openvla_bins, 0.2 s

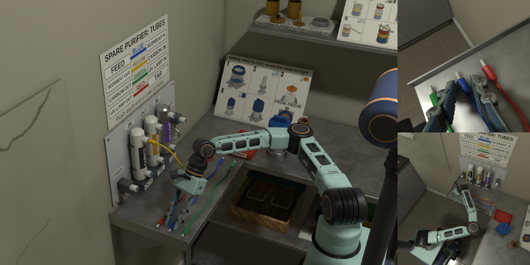R -87 313 1659, -37 92 9, -75 -36 55, 27. Base. Camera 1189, 0 -84 -54

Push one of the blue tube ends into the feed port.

128 128 128 128 129 127 0 128 128 128
